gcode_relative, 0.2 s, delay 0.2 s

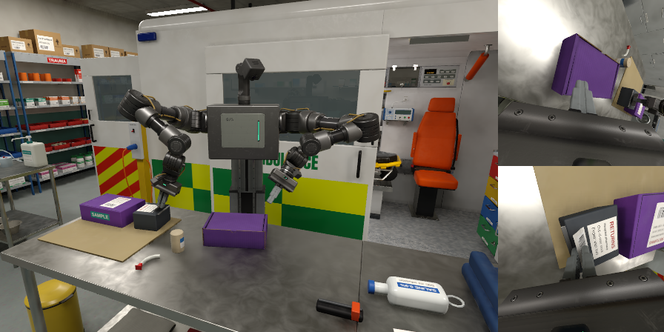R 416 -329 108, -6 -37 -93, -15 -92 37, 6. L 448 138 151, 42 -51 -75, 0 -82 57, 0. Base. Camera 1542 140 586, -96 -8 -26, -8 100 -1

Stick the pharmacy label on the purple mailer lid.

T1 G91 G1 X-0.8 Y-3.3 Z12.5 A0.0 B0.0 C0.0 S0.0
